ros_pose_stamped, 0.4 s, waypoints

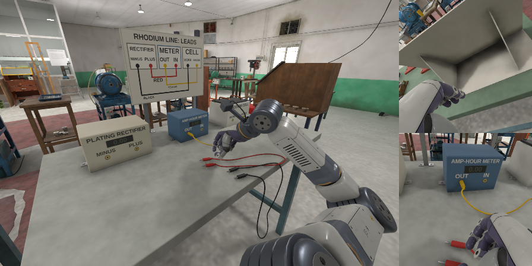R 334 -500 48, 35 34 -87, 66 -75 -3, 11, tips 17 29 106, 18 66 108, 7 43 74, -10 40 66, -21 39 60. L 378 393 177, 0 0 -100, -100 0 0, 96, tips 15 12 123, 21 -106 124, 4 -106 125, -13 -107 122, -28 -104 102. Head -55 23. Camera 102 -76 335, 52 -76 -39, -82 -57 0
right_pose: {position: {x: 0.3340, y: -0.5003, z: 0.0477}, orientation: {x: -0.906, y: -0.339, z: -0.231, w: 0.104}}
right_gripper: {position: 0.0109}
right_thumb: {thumb_x: 0.0171, thumb_y: 0.0286, thumb_z: 0.1061}
right_index: {index_x: 0.0176, index_y: 0.0655, index_z: 0.1079}
right_middle: {middle_x: 0.0066, middle_y: 0.0435, middle_z: 0.0736}
right_ring: {ring_x: -0.0097, ring_y: 0.0400, ring_z: 0.0660}
right_little: {little_x: -0.0215, little_y: 0.0388, little_z: 0.0598}
left_pose: {position: {x: 0.3777, y: 0.3934, z: 0.1766}, orientation: {x: 0.707, y: -0.707, z: 0.000, w: 0.000}}
left_gripper: {position: 0.0960}
left_thumb: {thumb_x: 0.0150, thumb_y: 0.0120, thumb_z: 0.1231}
left_index: {index_x: 0.0211, index_y: -0.1056, index_z: 0.1242}
left_middle: {middle_x: 0.0040, middle_y: -0.1062, middle_z: 0.1253}
left_ring: {ring_x: -0.0126, ring_y: -0.1069, ring_z: 0.1215}
left_little: {little_x: -0.0282, little_y: -0.1044, little_z: 0.1022}
head: {pan: -0.964, tilt: 0.405}

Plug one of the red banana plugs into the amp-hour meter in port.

right_pose: {position: {x: 0.3277, y: -0.4960, z: 0.0340}, orientation: {x: -0.882, y: -0.402, z: -0.223, w: 0.102}}
right_thumb: {thumb_x: 0.0176, thumb_y: 0.0280, thumb_z: 0.1065}
right_index: {index_x: 0.0179, index_y: 0.0656, index_z: 0.1073}
right_middle: {middle_x: 0.0066, middle_y: 0.0435, middle_z: 0.0738}
right_ring: {ring_x: -0.0098, ring_y: 0.0406, ring_z: 0.0654}
right_little: {little_x: -0.0208, little_y: 0.0386, little_z: 0.0592}
left_pose: {position: {x: 0.3781, y: 0.3933, z: 0.1764}, orientation: {x: 0.707, y: -0.707, z: 0.000, w: 0.000}}
